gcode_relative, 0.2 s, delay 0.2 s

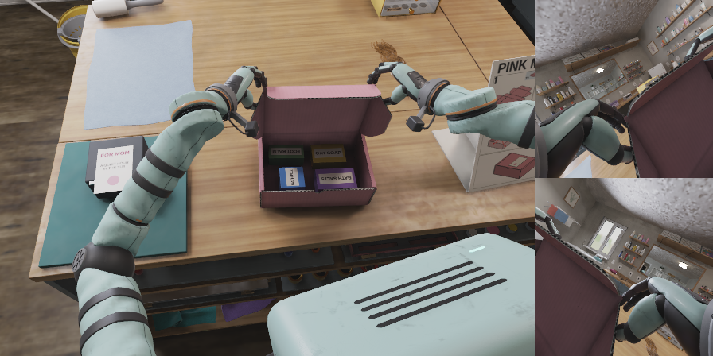R 629 -193 1064, 42 40 -82, 86 12 50, 30, tips 11 18 104, 17 61 105, 3 61 105. L 650 47 1062, 34 -46 -82, -82 28 -50, 30, tips 11 -18 104, 18 -60 106, 4 -60 105. Base. Camera 105 112 1606, 53 -8 -84, -13 -99 1

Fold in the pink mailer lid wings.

T1 G91 G1 X-23.7 Y4.5 Z-8.5 A-0.4 B-1.9 C-0.2 S30.8
T1 M100 (thumb) 1.6 0.3 0.5
T2 G91 G1 X-23.6 Y0.9 Z-7.3 A-0.3 B-2.1 C-0.3 S30.2
T2 M100 (thumb) 0.5 -1.0 -0.1
